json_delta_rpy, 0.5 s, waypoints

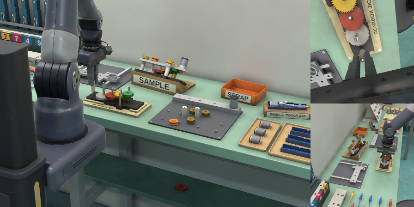R 386 91 70, 0 0 -100, -100 0 0, 13. Base. Camera -1055 -851 782, 82 39 -42, 44 -90 1

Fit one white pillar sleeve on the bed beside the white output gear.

{"arm": {"position": {"x": 0.3, "y": 0.2, "z": -12.9}, "rotation": {"roll": 0.2, "pitch": -0.2, "yaw": 0.0}, "grip": 0.00}, "base": {"forward": 0.5, "left": -0.7, "turn_left": 0.1}}
